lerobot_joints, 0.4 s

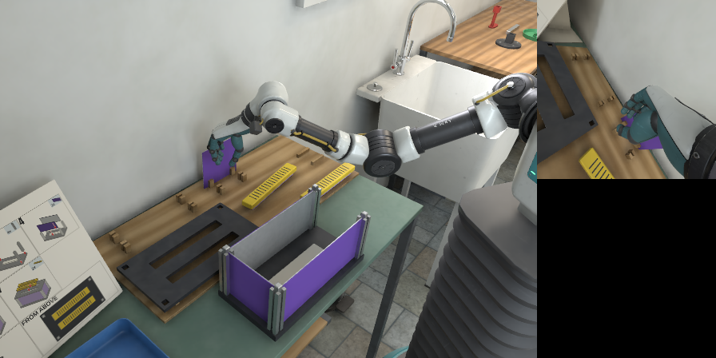R joints 48 24 70 5 -79 18, 630 -472 1027, 6 -3 -100, 88 -48 7, 20, tips 16 29 124, 21 64 126, 4 64 125, -12 65 122, -28 67 109. Torso joints 380. Base. Camera 874 541 1742, -27 -75 -60, -95 32 4
{"j1.pos": 48.2, "j2.pos": 23.7, "j3.pos": 69.9, "j4.pos": 5.3, "j5.pos": -79.1, "j6.pos": 17.6, "grip.pos": 21, "thumb_x.pos": 15.5, "thumb_y.pos": 28.7, "thumb_z.pos": 124.2, "index_x.pos": 20.7, "index_y.pos": 64.2, "index_z.pos": 125.6, "middle_x.pos": 3.8, "middle_y.pos": 63.7, "middle_z.pos": 124.8, "ring_x.pos": -12.1, "ring_y.pos": 64.8, "ring_z.pos": 121.7, "little_x.pos": -27.6, "little_y.pos": 66.7, "little_z.pos": 109.3, "t1.pos": 379.5, "forward.pos": 0.0, "left.pos": 0.0, "turn_left.pos": 0.0}

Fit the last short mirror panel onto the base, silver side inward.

{"j1.pos": 55.3, "j2.pos": 27.8, "j3.pos": 52.4, "j4.pos": -2.0, "j5.pos": -72.6, "j6.pos": 27.4, "grip.pos": 21, "thumb_x.pos": 15.5, "thumb_y.pos": 28.8, "thumb_z.pos": 124.2, "index_x.pos": 20.7, "index_y.pos": 64.2, "index_z.pos": 125.6, "middle_x.pos": 3.8, "middle_y.pos": 63.8, "middle_z.pos": 124.8, "ring_x.pos": -12.1, "ring_y.pos": 64.9, "ring_z.pos": 121.6, "little_x.pos": -27.7, "little_y.pos": 66.6, "little_z.pos": 109.4, "t1.pos": 379.6, "forward.pos": 0.1, "left.pos": 0.0, "turn_left.pos": 0.0}
